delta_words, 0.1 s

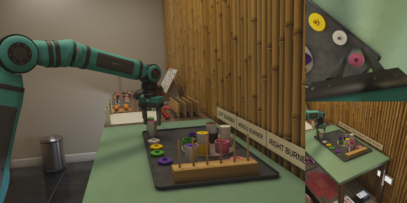R -20 289 1232, 0 100 0, -83 0 56, 63. Base. Camera 1168, -1 15 99, 100 6 0

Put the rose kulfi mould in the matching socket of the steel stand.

R down 6 tipaway 0 B500500500
